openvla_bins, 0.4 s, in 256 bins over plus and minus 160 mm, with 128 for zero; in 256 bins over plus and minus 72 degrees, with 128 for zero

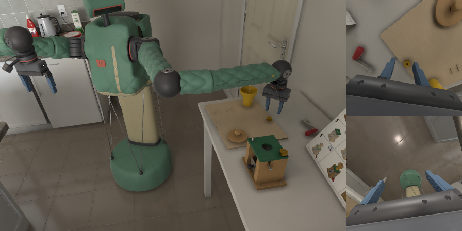R -536 -106 1013, 8 81 58, -97 -9 25, 110. L 483 -28 1203, 8 81 58, -80 -29 52, 46. Base. Camera 824, -8 -81 -58

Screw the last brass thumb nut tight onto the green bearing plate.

128 128 128 128 128 128 255 134 129 166 126 101 109 107 128 128 128
